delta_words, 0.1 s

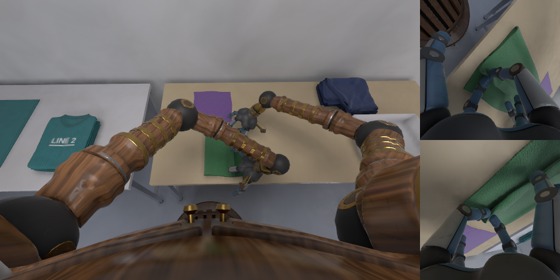R 137 870 516, -48 87 -10, -86 -49 -11, 2, tips 0 -11 175, 116 0 177, 0 11 174, -115 0 177. L 123 869 272, -51 84 17, -86 -49 -12, 2, tips 0 13 174, 115 0 177, -1 -9 172, -116 0 177. Base. Camera 1704, 0 89 47, 100 0 0

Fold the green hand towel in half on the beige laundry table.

R right 1 down 1 tipleft 1 close 2t500505497i501500499m500492495r499500500 L down 1 tipnear 1 close 2t500497498i500500500m500504498r500500500 B500500500
